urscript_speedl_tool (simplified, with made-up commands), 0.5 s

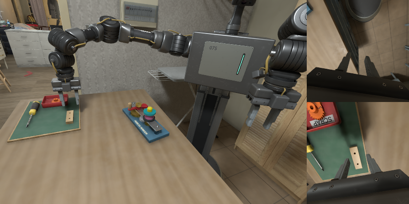R -373 379 647, 0 100 0, 92 0 40, 50. L 352 257 389, 0 100 0, 99 0 -17, 42. Base. Camera 462, 4 47 88, 100 -8 0

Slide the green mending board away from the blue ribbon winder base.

right: speedl(in_tool([-0.016, 0.135, -0.101, 0.00, 0.00, 0.00]), a=5)
right: rq_move(139)
left: speedl(in_tool([0.000, 0.000, 0.000, 0.00, 0.00, 0.00]), a=5)
left: rq_move(158)
set_base([0.000, 0.000, 0.000])
